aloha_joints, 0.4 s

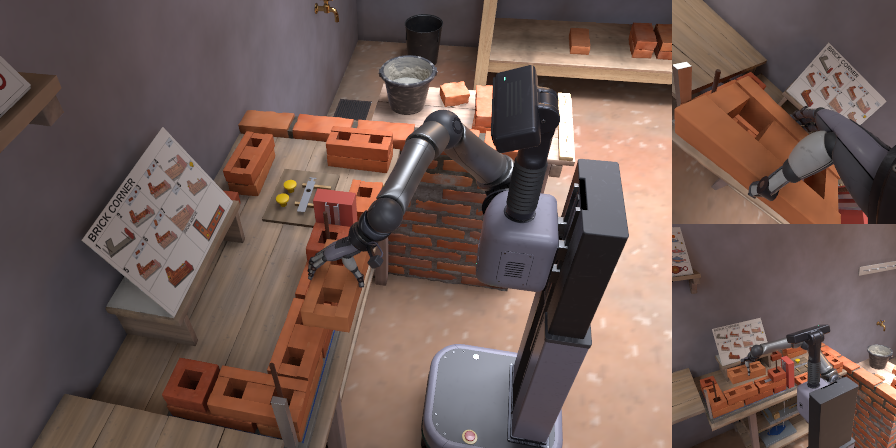R joints 142 -8 76 79 -71 -68 90, 422 240 347, 0 21 -98, 100 0 0, 81, tips 13 -12 101, 17 98 97, 4 98 100, -11 99 97. Torso joints 678. Base. Camera 182 989 1344, 20 -66 -72, -97 -23 -7
[2.483, -0.140, 1.328, 1.374, -1.237, -1.194, 1.573, 1.00, 0.013, -0.012, 0.101, 0.017, 0.098, 0.097, 0.004, 0.098, 0.100, -0.011, 0.099, 0.097, 0.678, 0.000, 0.000, 0.000]

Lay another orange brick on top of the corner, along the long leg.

[2.482, -0.145, 1.318, 1.394, -1.244, -1.174, 1.588, 1.00, 0.013, 0.015, 0.105, 0.018, 0.086, 0.102, 0.003, 0.089, 0.101, -0.011, 0.096, 0.098, 0.679, 0.000, 0.000, 0.000]
